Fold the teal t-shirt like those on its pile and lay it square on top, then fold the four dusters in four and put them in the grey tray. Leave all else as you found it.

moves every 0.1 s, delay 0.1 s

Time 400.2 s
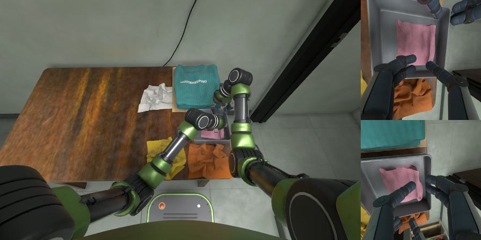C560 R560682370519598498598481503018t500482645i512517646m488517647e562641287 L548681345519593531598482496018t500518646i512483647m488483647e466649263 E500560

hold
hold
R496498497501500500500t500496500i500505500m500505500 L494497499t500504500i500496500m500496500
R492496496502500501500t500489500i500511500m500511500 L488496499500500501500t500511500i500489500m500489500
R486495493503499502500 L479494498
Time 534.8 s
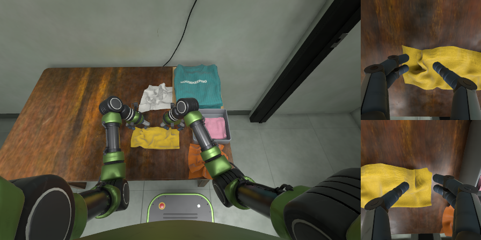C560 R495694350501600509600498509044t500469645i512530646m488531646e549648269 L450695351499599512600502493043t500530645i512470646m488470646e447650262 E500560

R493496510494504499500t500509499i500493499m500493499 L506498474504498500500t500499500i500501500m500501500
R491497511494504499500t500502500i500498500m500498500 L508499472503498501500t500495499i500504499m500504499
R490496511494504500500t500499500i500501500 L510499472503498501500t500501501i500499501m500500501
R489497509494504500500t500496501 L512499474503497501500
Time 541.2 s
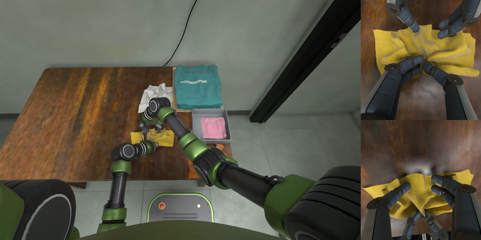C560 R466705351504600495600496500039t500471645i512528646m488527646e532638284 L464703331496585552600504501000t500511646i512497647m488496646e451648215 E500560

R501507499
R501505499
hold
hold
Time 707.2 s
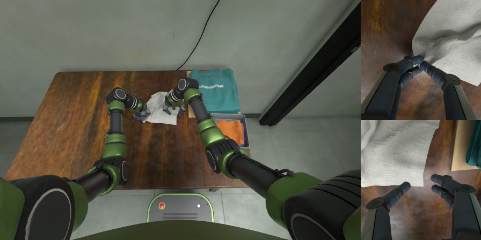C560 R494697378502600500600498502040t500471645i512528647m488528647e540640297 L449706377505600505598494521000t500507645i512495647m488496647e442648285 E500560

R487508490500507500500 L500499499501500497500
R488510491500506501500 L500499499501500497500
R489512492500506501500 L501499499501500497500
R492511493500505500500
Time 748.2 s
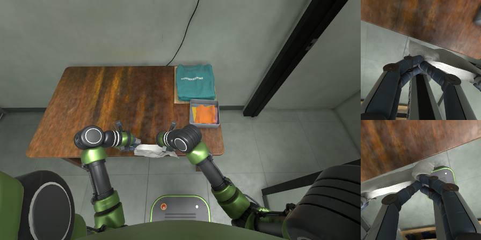C561 R485678317493598517597510477000t500493646i512506647m488504647e558655242 L446678317507598516597490523000t500507645i512495647m488496647e451654227 E500560

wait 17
R500503498498500500500 L500502497498500500500
R501506496496500501500 L500506496496500499500
R501511495495500501500 L500511495495500499500
R501514495495500501500 L501515495495500499500
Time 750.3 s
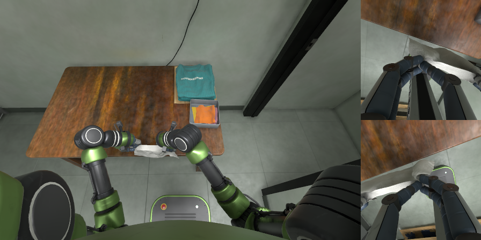C561 R485679317493599514597510476000t500493646i512506647m488504647e558655242 L446679317507599514597490523000t500507645i512495647m488496647e451654227 E500560

R500519496496500500500 L501519496496501500500
R500523498496499500500 L501523498497501500500
R500526498 L500525499498502501500
R500527499498498500500 L500527499498502501500
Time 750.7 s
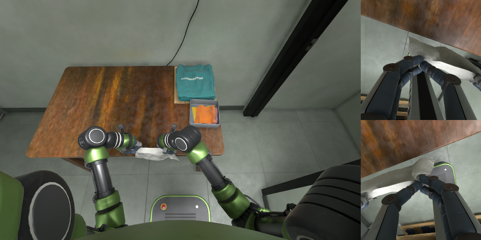C561 R485685316493599509597509476000t500493646i512506647m488504647e558655241 L446685316508599509597490523000t500507645i512495647m488496647e451654227 E500560

R501527499499497499500 L500527499499503501500
R501527499 L501527499499503501500
R501527499500497499500 L501527499500503501500
R500527500500498499500 L501527500500502502500
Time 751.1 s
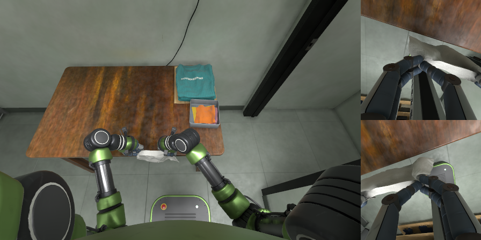C561 R485694316493599508597508479000t500493646i512506647m488504647e558655241 L446694316507599508598492520000t500507645i512495647m488496647e451653227 E500560

R500528500500498498500 L500528500500502502500
R500528501501498498500 L500528501501502502500
R500528502501498498500 L500528502501503502500
R500527503501498499500 L501527503
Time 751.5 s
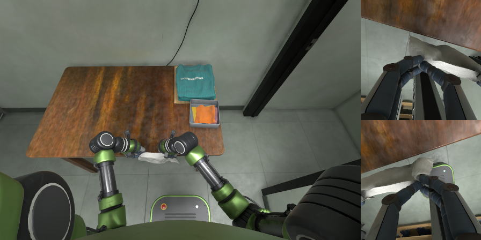C561 R485704316495600508598506481000t500493646i512506647m488504647e558655241 L446704316505600508598494517000t500507645i512495647m488496647e450653226 E500560

R500525503501498499500 L501525503501503502500
R501524505502498499500 L501524505
R501523508502498499500 L500523507502502501500
R501522511502498499500 L500522511502502501500
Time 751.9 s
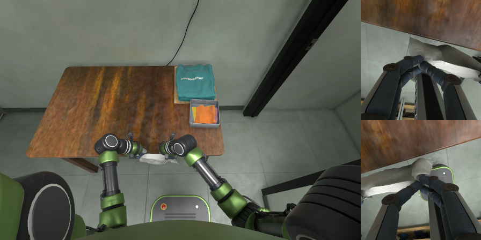C561 R485711317496600509598505483000t500493646i512506647m488504647e558655242 L446711318504600508599495515000t500507645i512495647m488496647e450654227 E500560

R500521515502498499500 L500521515503502501500
R500520518503498499500 L501520519503502501500
R500518520503498499500 L501518521503502501500
R500515522503498499500 L501515522503502501500
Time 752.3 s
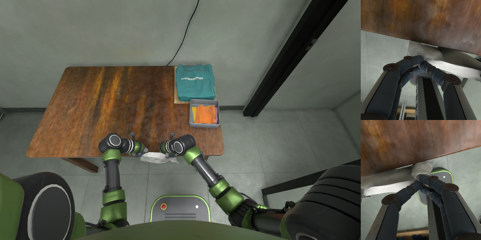C561 R485718323497599511599504486000t500493646i512506647m488504647e556655244 L446718323503599511599496513000t500507645i512495647m488496647e449654231 E500560

R501513522 L500513522
R501511523503499499500 L500511522503501501500
R501510523 L500510523
R501509524503499499500 L501509524503501501500
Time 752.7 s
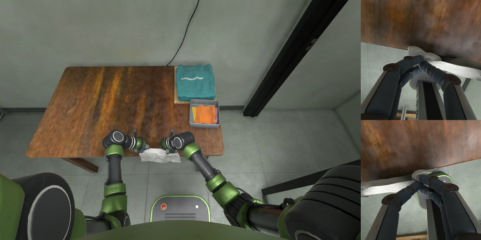C561 R485723331498599514599504487000t500493646i512506647m488504647e552655250 L446723331502599514599496511000t500507645i512495647m488496647e446655238 E500560

R500507523 L501507523
R500505521502499500500 L501505521502501501500
R501504518502499500500 L500503518
R501502514 L500502514
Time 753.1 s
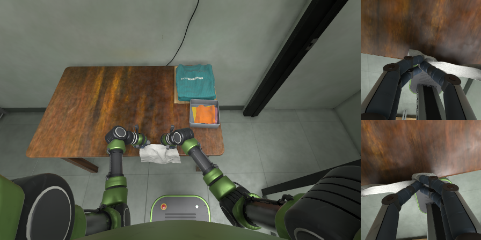C561 R485725338499599516599503488000t500493646i512506647m488504647e549655255 L446725338501599515599497510000t500507645i512495647m488496647e445655244 E500560

R501501508 L500501509501500500500
L501500504
hold
L501499499
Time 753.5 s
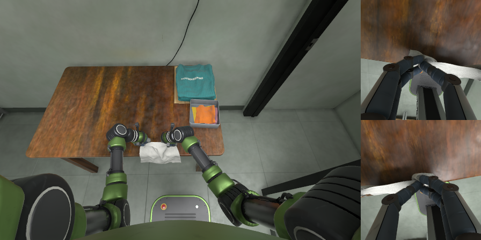C561 R485725340499599516599503489000t500493646i512506647m488504647e548654256 L446725340501599516599497510000t500507645i512495647m488496647e445655246 E500560

hold
hold
hold
hold
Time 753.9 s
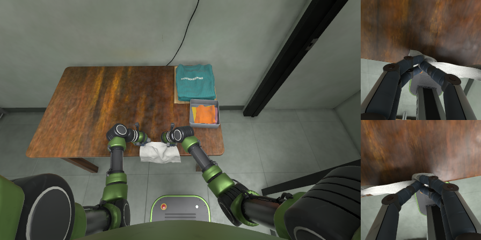C561 R485725340499599516599503489000t500493646i512506647m488504647e548654257 L446725341501599516599497510000t500507645i512495647m488496647e445655246 E500560

hold
hold
hold
hold
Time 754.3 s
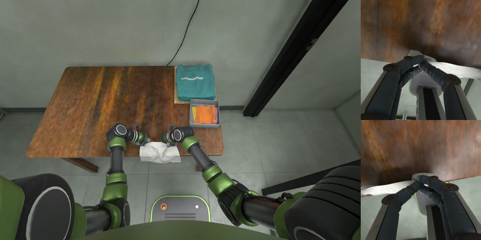C561 R485725340499599516599503489000t500493646i512506647m488504647e548654256 L446725340501599516599497510000t500507645i512495647m488496647e445655246 E500560

B501500500
B507500500
B519500500
R500500501 B532500500
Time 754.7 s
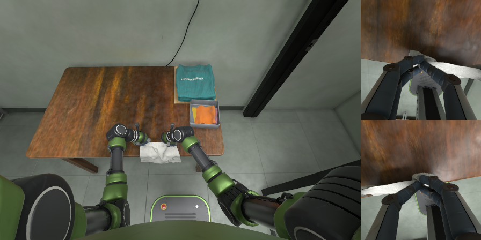C561 R485725342499599517599503489000t500493646i512506647m488504647e548654260 L446725342501599516599497510000t500507645i512495647m488496647e445655249 E500560

B543500500
B550500500
B554500500
B554500500
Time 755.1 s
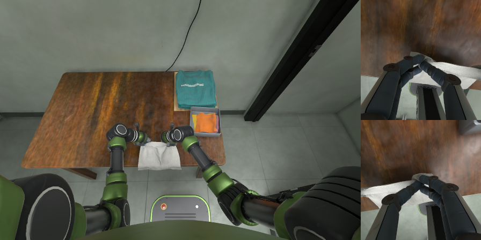C560 R487726348499599516599503489000t500493646i512506647m488504647e550654264 L448726348501599516599497510000t500507645i512495647m488496647e446656254 E500560

B549500500
B542500500
B531500500
B520500500
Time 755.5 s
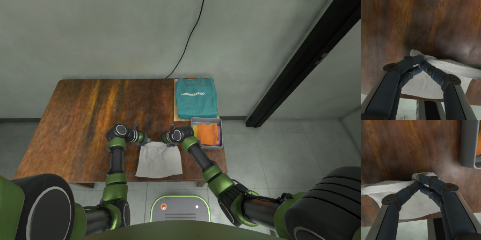C561 R485726341499599516599503489000t500493646i512506647m488504647e548654255 L446726341501599516599497511000t500507645i512495647m488496647e445656244 E500560

hold
hold
hold
hold
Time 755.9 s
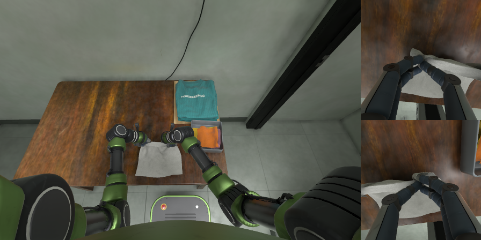C561 R484725338498599517599503490000t500493646i512506647m488504647e547655255 L445725338501599516599497511000t500507645i512495647m488496647e444656243 E500560

hold
hold
hold
hold
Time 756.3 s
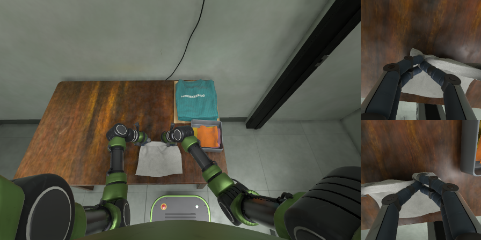C560 R487727342498599516599503489000t500493646i512506647m488504647e550656258 L448727342501599516599497510000t500507645i512495647m488496647e447657247 E500560

hold
hold
hold
hold
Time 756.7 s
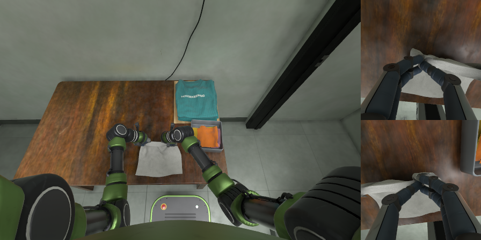C560 R487727341499599517599503489000t500493646i512506647m488504647e550656258 L448727341501599516599497510000t500507645i512495647m488496647e447657247 E500560

hold
R501501504 L501500504
R501501508501500500500 L501501508501500500500
R501503515502500500500 L501503516503500500500
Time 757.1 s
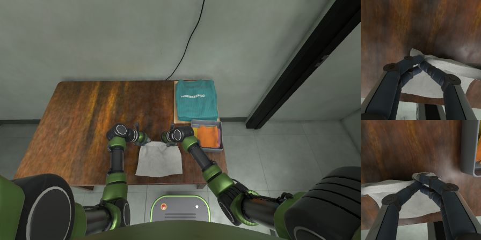C560 R487727341498599516599503489000t500493646i512506647m488504647e550656258 L448727341501599516599497510000t500507645i512495647m488496647e447657247 E500560

R502504521503500500500 L501504521504500500500
R502505525504500500500 L502505525504500500500
R502504527504500500500 L502504527504500500500
R501504527505500500500 L501504528505500500500
